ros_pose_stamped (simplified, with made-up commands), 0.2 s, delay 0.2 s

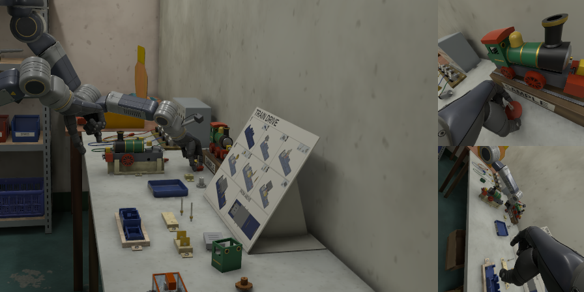R 471 -217 202, 29 14 -95, 21 96 21, 36, tips 15 12 124, 15 83 125, 6 43 74, -10 40 66, -21 39 60. L 636 344 16, 28 -6 -96, -19 -98 0, 22, tips 15 -21 124, 15 -72 125, 6 -43 71, -10 -40 63, -21 -39 57. Base. Camera 1004 -1508 517, -15 96 -22, 98 17 5
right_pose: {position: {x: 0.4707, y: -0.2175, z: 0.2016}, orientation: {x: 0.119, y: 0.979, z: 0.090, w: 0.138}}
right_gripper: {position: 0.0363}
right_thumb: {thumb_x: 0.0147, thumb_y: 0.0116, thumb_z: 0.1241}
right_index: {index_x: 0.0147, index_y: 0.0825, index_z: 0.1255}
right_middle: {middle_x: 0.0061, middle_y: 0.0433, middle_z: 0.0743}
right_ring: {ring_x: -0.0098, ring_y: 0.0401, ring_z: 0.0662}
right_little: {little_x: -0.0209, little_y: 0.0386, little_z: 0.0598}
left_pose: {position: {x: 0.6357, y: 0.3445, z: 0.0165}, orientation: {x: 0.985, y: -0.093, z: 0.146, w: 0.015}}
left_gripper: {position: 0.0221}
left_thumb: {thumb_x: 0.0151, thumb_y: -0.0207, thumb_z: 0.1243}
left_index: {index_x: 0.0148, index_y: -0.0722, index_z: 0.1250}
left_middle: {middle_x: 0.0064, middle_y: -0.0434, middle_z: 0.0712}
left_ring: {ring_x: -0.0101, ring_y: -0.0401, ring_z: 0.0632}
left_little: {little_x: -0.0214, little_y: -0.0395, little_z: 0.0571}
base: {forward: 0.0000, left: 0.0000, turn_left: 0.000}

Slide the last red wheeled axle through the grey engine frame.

right_pose: {position: {x: 0.4766, y: -0.1908, z: 0.2005}, orientation: {x: 0.178, y: 0.979, z: 0.089, w: 0.041}}
right_thumb: {thumb_x: 0.0149, thumb_y: 0.0112, thumb_z: 0.1242}
right_index: {index_x: 0.0148, index_y: 0.0817, index_z: 0.1247}
right_middle: {middle_x: 0.0061, middle_y: 0.0432, middle_z: 0.0737}
right_ring: {ring_x: -0.0099, ring_y: 0.0400, ring_z: 0.0660}
right_little: {little_x: -0.0210, little_y: 0.0387, little_z: 0.0595}
left_pose: {position: {x: 0.6244, y: 0.3228, z: 0.0555}, orientation: {x: 0.959, y: -0.237, z: 0.152, w: -0.021}}
left_gripper: {position: 0.0079}
left_thumb: {thumb_x: 0.0160, thumb_y: -0.0249, thumb_z: 0.1233}
left_index: {index_x: 0.0158, index_y: -0.0673, index_z: 0.1240}
left_middle: {middle_x: 0.0065, middle_y: -0.0435, middle_z: 0.0662}
left_ring: {ring_x: -0.0101, ring_y: -0.0400, ring_z: 0.0594}
left_little: {little_x: -0.0209, little_y: -0.0395, little_z: 0.0543}
